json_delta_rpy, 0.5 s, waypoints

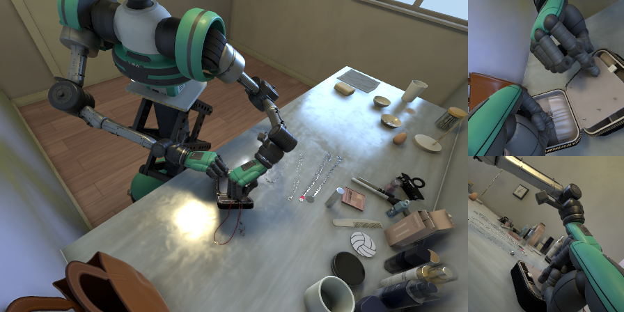R 246 383 39, -5 71 -71, -6 70 71, 0, tips 21 44 80, 17 49 125, 6 44 74, -10 40 66, -23 39 60. L 328 461 61, 41 19 -89, -53 85 -6, 0, tips 21 -44 80, 17 -46 124, 6 -44 75, -10 -40 66, -22 -38 60. Camera 656 506 621, -65 -16 -75, -36 93 11

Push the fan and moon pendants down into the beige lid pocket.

{"right": {"position": {"x": 0.1, "y": 0.1, "z": -1.7}, "rotation": {"roll": -0.2, "pitch": 0.1, "yaw": 0.0}, "thumb": {"thumb_x": 0.0, "thumb_y": 0.1, "thumb_z": -0.1}, "index": {"index_x": 0.5, "index_y": -4.1, "index_z": -1.4}, "middle": {"middle_x": -0.2, "middle_y": -0.2, "middle_z": 0.7}, "ring": {"ring_x": 0.0, "ring_y": 0.0, "ring_z": -0.1}, "little": {"little_x": 0.0, "little_y": 0.0, "little_z": -0.1}}, "left": {"position": {"x": -1.4, "y": -3.3, "z": 8.5}, "rotation": {"roll": -0.1, "pitch": 0.2, "yaw": 0.0}, "thumb": {"thumb_x": 0.2, "thumb_y": -0.8, "thumb_z": -0.4}, "index": {"index_x": -1.0, "index_y": -4.4, "index_z": 1.4}, "middle": {"middle_x": 0.0, "middle_y": 0.0, "middle_z": -0.1}, "ring": {"ring_x": 0.0, "ring_y": 0.0, "ring_z": -0.1}, "little": {"little_x": 0.1, "little_y": 0.0, "little_z": -0.1}}}
